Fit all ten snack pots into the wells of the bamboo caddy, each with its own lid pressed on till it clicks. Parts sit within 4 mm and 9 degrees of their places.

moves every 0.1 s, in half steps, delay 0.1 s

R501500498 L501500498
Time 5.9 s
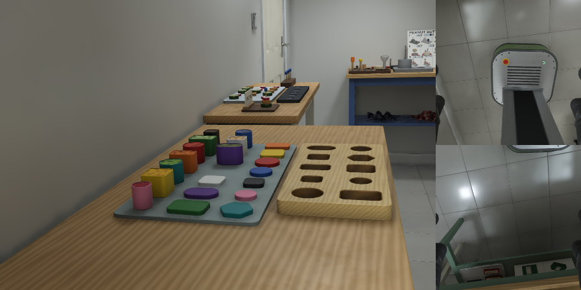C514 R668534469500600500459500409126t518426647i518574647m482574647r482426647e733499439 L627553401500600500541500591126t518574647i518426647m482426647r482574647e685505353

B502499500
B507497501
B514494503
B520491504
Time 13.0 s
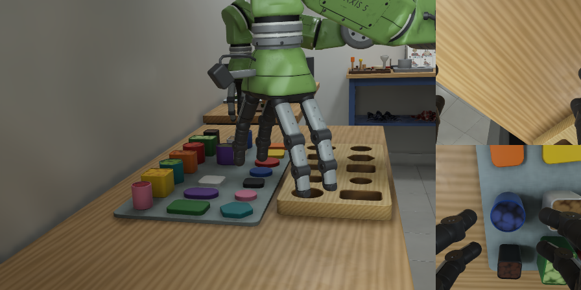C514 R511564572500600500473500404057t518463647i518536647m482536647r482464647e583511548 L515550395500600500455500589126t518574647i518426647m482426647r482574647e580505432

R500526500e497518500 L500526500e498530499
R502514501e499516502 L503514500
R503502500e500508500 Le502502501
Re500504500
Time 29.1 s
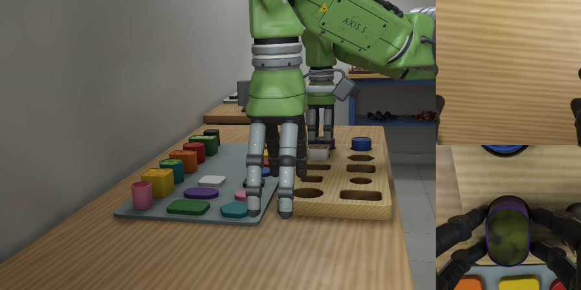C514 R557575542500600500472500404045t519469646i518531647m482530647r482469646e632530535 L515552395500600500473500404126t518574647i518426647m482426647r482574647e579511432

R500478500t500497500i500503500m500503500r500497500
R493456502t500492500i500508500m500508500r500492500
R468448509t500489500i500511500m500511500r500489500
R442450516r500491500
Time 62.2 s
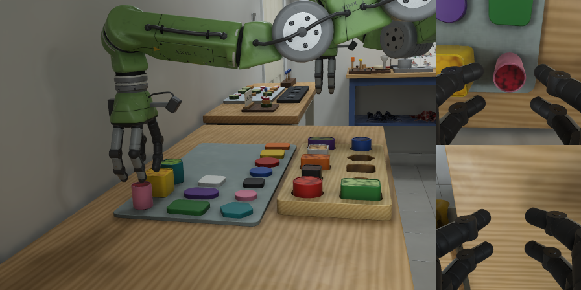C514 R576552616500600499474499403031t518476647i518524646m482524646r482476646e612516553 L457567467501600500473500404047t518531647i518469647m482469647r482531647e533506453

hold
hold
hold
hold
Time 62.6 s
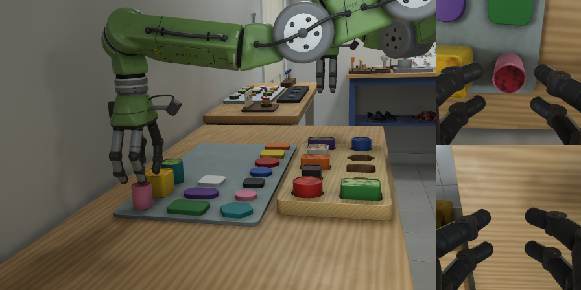C514 R576552616500600500474500404031t518476647i518524646m482524646r482476646e612516553 L457567467500600500473500404047t518531647i518469647m482469647r482531647e533507453

hold
R503498497 L503498497
hold
L503498497
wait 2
L501518498t500495500i500506500m500506500r500494500
L501536498t500489500i500511500m500511500r500489500
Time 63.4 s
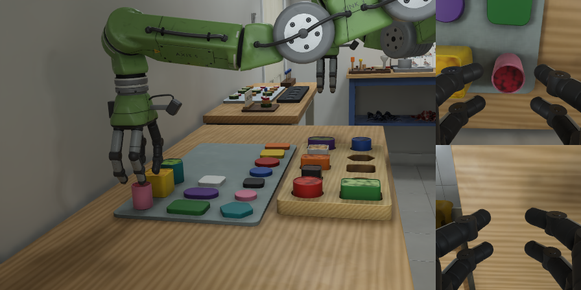C514 R576552616500600500474500404031t518476647i518524646m482524646r482476646e612516553 L457569467500600500473500404045t518531647i518470647m482470647r482530647e533507452

L501534498t500488500i500512500m500512500r500488500
L501522498t500488500i500512500m500512500r500488500
L501514498t500497499i500505499m500505499r500495499
R503498497 Lt500493497i500511496m500511496r500489496
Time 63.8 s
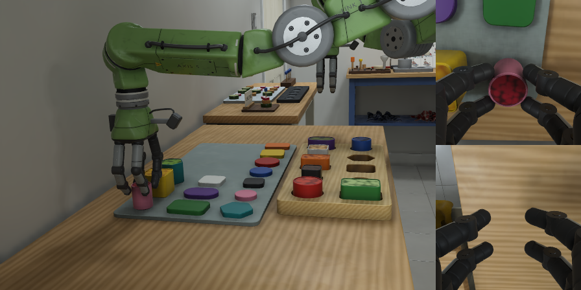C514 R576552616500600500474500404031t518476647i518524646m482524646r482476646e612516553 L457574467501600500473500404021t518518647i518481647m482481647r482518647e533508452

L504498498t500489495i500517493m500517493r500483493
L504492498i500516494m500516494r500484494
L511474499t500493498i500511496m500510496r500488496
L526460501
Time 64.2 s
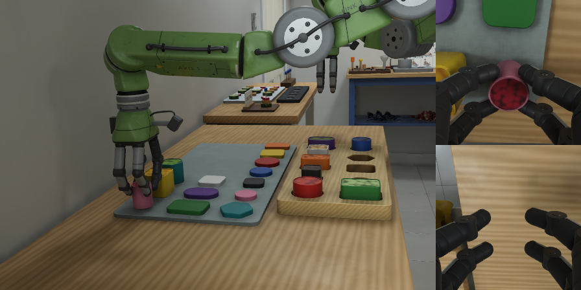C514 R576552616500600500474500404031t518476647i518524646m482524646r482476646e612516553 L457573467500600500473500404016t519516645i518484645m482485645r482516646e534509452

L556454503t499492498i500512496m500510497r500488496
L585456505t499491497i500514495m500512496r500485495
L603464507500500500500t499489496i500516494m500514495r500483494
L607476508i500517493m500516493r500483493
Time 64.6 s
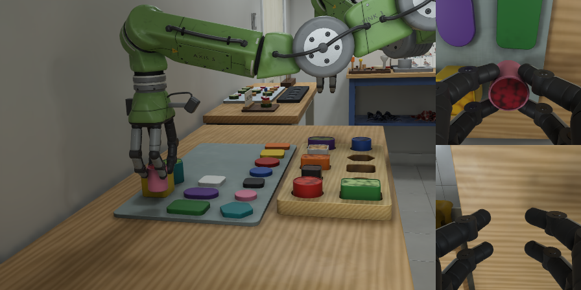C514 R576552616500600500474500404031t518476647i518524646m482524646r482476646e612516553 L471564468499600500473500404016t519516646i518484646m482485646r482516646e548516451

L608486509
L608492509
L607496508
L610498507
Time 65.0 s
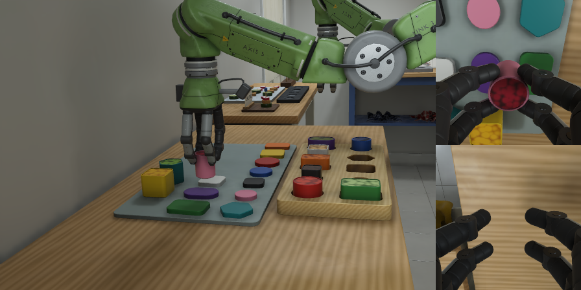C514 R576552616500600500474500404031t518476647i518524646m482524646r482476646e612516553 L494561470498600500473499404015t519515646i518484646m482485645r482515646e568521449

Re500502500 L610498507e591502480
L610500507
L610502507
R501500498 L610502507
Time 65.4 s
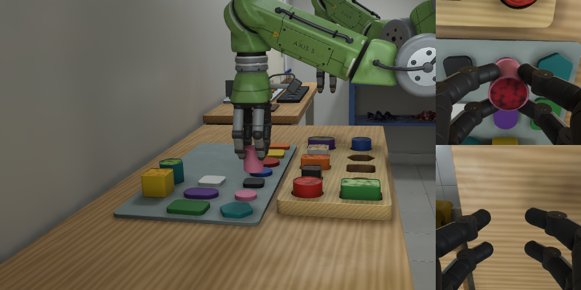C514 R576552616500600500474500404031t518476647i518524646m482524646r482476646e612516553 L517561472499600500473499404015t519515646i518484646m482485645r482515646e588522444

L608502506
L610504507
L610506507
L608508506
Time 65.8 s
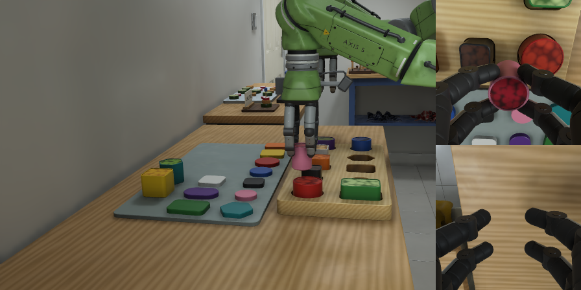C514 R576552616500600500474500404031t518476647i518524646m482524646r482476646e612516553 L540561474499600500473499404015t519515646i518484646m482485645r482515646e605523434

L604514505
L594520504
L566524504
L536524502
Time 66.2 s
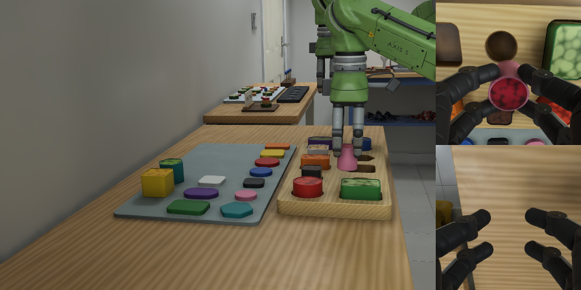C514 R576552616500600500474500404031t518476647i518524646m482524646r482476646e612516553 L562565476499600500473499404015t519515646i518484646m482485645r482515646e612525422

L516516500t499491496i500514494m500512495r500486494
Lt499493497i500511496m500509497r500489495
hold
hold
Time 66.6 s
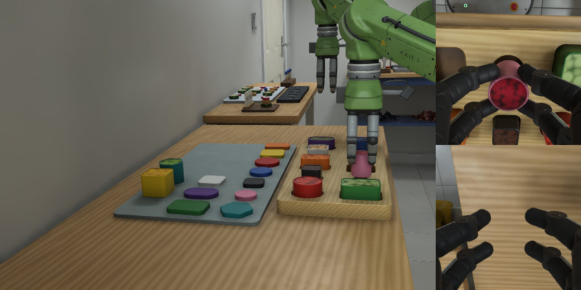C514 R576552616500600500474500404031t518476647i518524646m482524646r482476646e612516553 L563567476500600500473500404016t519516646i518484646m482485645r482516646e613526421

hold
hold
L498500499
hold
hold
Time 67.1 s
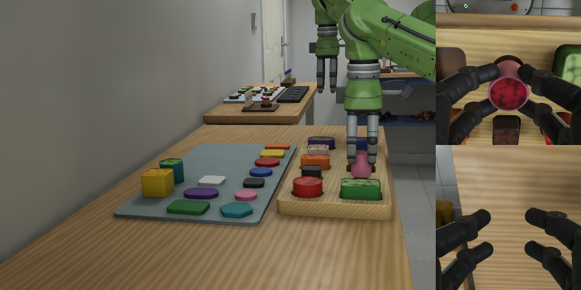C514 R576552616500600500474500404031t518476647i518524646m482524646r482476646e612516553 L563567476500600500473500404016t519516646i518484646m482484646r482516645e613526421

L501500498
hold
hold
L503512500t500497499i500506498m500505498r500494498
L504526498t500499500i500501500m500501500r500499500
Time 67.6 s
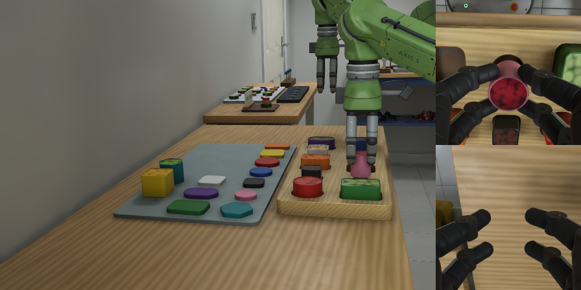C514 R576552616500600500474500404031t518476647i518524646m482524646r482476646e612516553 L563568476500600500473500404016t519516646i518484646m482484646r482516645e613526421

L503534497t500501500i500499500m500499500r500501500
L501532498t500502500i500499500m500498500r500501500
L501524498t500502500i500498500m500498500r500502500
L501512498t500503500i500498500m500497500r500503500
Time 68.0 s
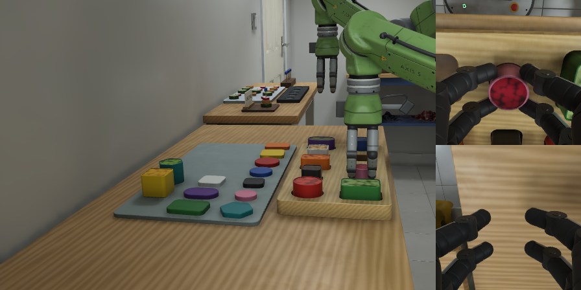C514 R576552616500600500474500404031t518476647i518524646m482524646r482476646e612516553 L564575476500600500473500404021t519518646i518481646m482482646r482518646e614529420

L501504498t500504500i500496500m500496500r500504500
Lt500503500
hold
Lt500501500i500498500m500498500r500502500
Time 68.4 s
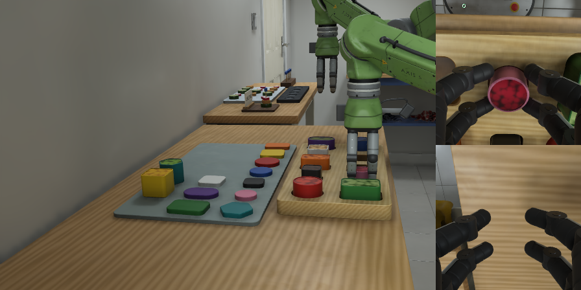C514 R576552616500600500474500404031t518476647i518524646m482524646r482476646e612516553 L564576476500600500473500404028t519522646i518478646m482478646r482522646e614529420

L500496500t500503500i500497500m500496500r500503500
L500478500t500508500i500492500m500491500r500508500
L496456499
L475440505500502500500t499506500
L450436515500504500500r500503500
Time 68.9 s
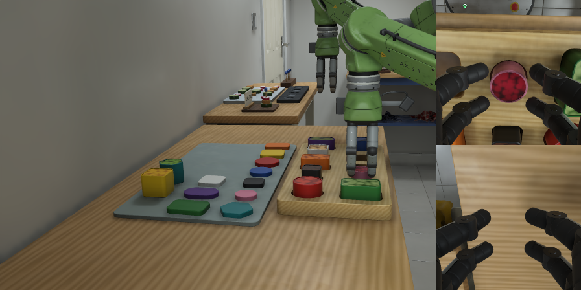C514 R576552616500600500474500404031t518476647i518524646m482524646r482476646e612516553 L562569476500600500473500404042t519529646i518471646m482471646r482529646e612527423

L425458523500510500500
L406484527500516500500
L399498529500520500500
L397500530502520501500
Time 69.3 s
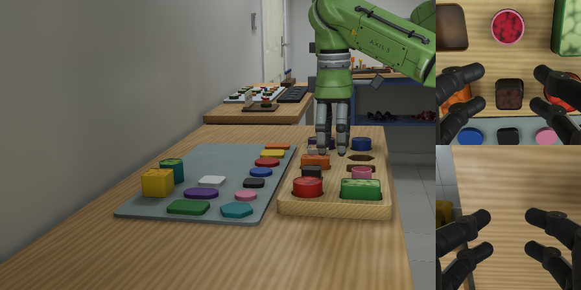C514 R576552616500600500474500404031t518476647i518524646m482524646r482476646e612516553 L542562482501600500463500407045t518531646i518470646m482469646r482530646e599524437

L399498529500520503500
L400498527500520503500
L399498529500522503500
L399500529502520501500
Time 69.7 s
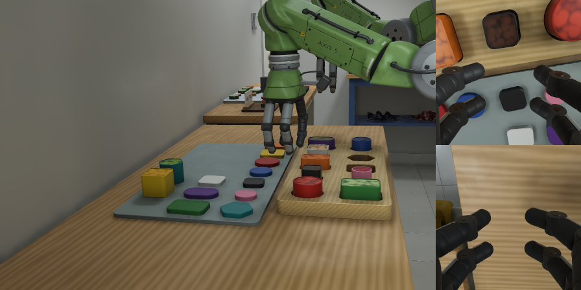C514 R576552616500600500474500404031t518476647i518524646m482524646r482476646e612516553 L523562488501600500451500413045t518531646i518470646m482469646r482530646e582522449

L399500529502520501500
L399500529500520503500
L400500530500520503500
L400502530502520504500
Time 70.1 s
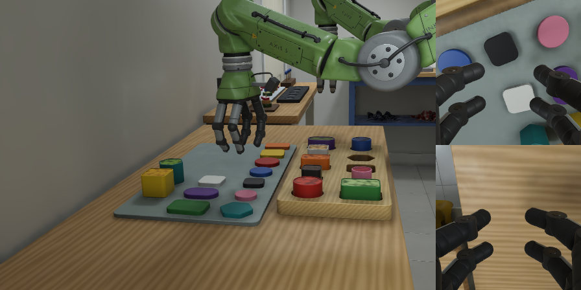C514 R576552616500600500474500404031t518476647i518524646m482524646r482476646e612516553 L501562494501600499438500421045t518531646i518470646m482469646r482530646e563518459

L399504529502522504500
Re499502502 L400508530503520503500e417444534
L406512530503514503500
L417514526
